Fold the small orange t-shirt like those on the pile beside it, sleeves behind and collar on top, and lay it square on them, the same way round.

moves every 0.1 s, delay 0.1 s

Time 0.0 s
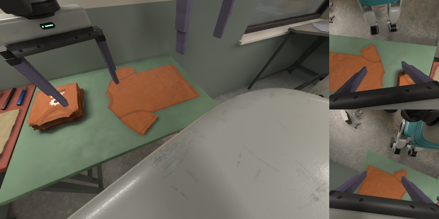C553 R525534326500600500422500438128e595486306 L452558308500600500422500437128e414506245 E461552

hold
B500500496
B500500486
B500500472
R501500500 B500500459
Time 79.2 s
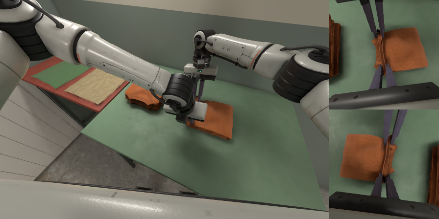C553 R542609344506596473410516540008e574537297 L530608316530592527590483460008e441518306 E505552

R504506499
hold
hold
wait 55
R502502500 L501502499
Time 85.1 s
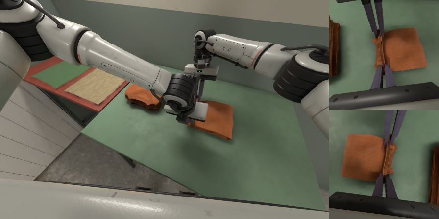C553 R543609344506596473410517539008e575537297 L531608316530591527590483460008e442518306 E505552

R503497500 L501498498
R503493499500500501500 L501493498
R502488499 L501489499500500501500
R501485500501500501500 L502486500500500502500e504488497
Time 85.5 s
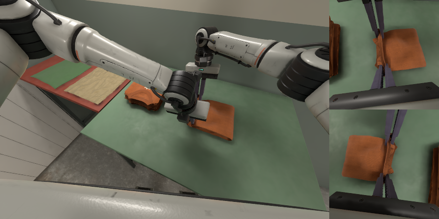C553 R544606343505596473410516540007e576536296 L531606315529592527590483460007e442517305 E505552

R501485500 L502485500
R502486499 L501485499501500501500
R501486499500500501500 L501486499501500501500
R500488500 L501488499
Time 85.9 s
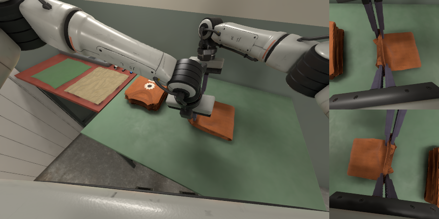C553 R544600343505596474409515539007e578532296 L531599315527592528591485460007e443513304 E505552

R501491500 L501491500500500501500
L500496500
R500499500
R500500500 L500500500
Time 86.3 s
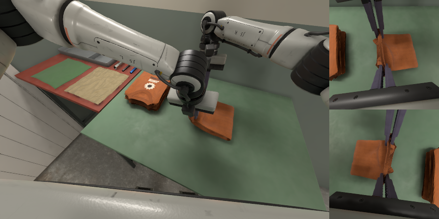C553 R544596343504596474409515539007e579531295 L532596315526592528591486460007e443511303 E505552

hold
R500499500 L500499500
R501495500501500501500 L501495499
R502491499501500502500 L502491499501500501500
R504487498501501502500 L504487498501500502500
R504484498501500502500 L504484498501500503500
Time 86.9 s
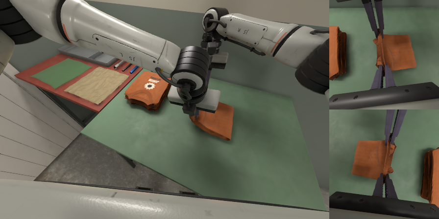C553 R545594343503597475409513540007e581529295 L532594315526592528591487460007e443510303 E505552

R504482498501500503500 L504482498501500503500
R505480498501500503500 L504480498501500503500
R506479498501500503500 L506479498502500503500
R505478498501500503500 L505479498502500503500
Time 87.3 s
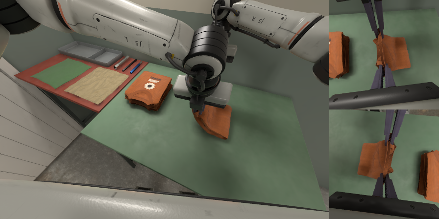C553 R547586342499597476409509540007e586526293 L534586314522593529591491460007e447505301 E505552

R505479498501500503500 L505479498501500503500
R505480498501500503500 L505480498501500503500
R505481498501500503500 L505481498501500503500
R504483498e505490495 L504483498501500502500
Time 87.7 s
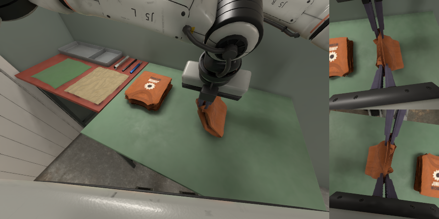C553 R549577341494597478409504540007e590522291 L537576313518593532591496460007e451500298 E505552

R503486498501500502500 L503485498501500502500
R502488499 L502489498
R502494499500500501500 L502494499
R500498500
